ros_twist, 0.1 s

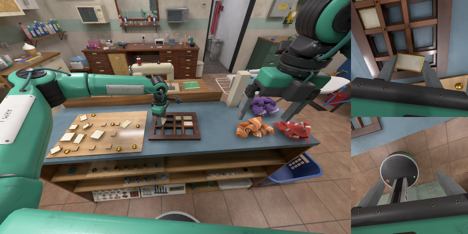R 385 -219 315, 0 0 -100, 0 -100 0, 110. L 599 109 64, 0 0 -100, -97 25 0, 56. Base. Camera 138 5 531, 72 5 -69, 6 -100 0

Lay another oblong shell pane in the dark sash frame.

right_twist: {linear: {x: 0.000, y: 0.000, z: 0.000}, angular: {x: 0.00, y: 0.00, z: 0.00}}
right_gripper: {position: 0.110}
left_twist: {linear: {x: -0.070, y: -0.194, z: -0.021}, angular: {x: 0.05, y: 0.01, z: 0.58}}
left_gripper: {position: 0.052}
cmd_vel: {linear: {x: 0.000, y: 0.000}, angular: {z: 0.00}}
